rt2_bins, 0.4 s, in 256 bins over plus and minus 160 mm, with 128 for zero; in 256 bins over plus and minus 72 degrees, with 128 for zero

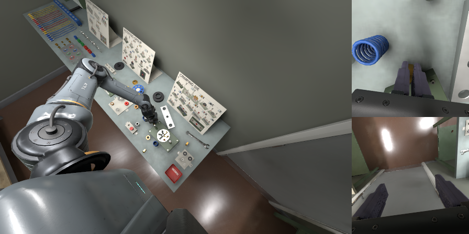R 355 -504 611, 0 0 -100, 0 100 0, 94. L 292 389 30, 0 0 -100, 79 -62 0, 11. Base. Head 45 69. Camera 200 39 931, 26 26 -93, 71 -71 0

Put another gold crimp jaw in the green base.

0 128 128 128 128 128 128 0 128 127 152 128 128 128 255 128 128 128 128 128
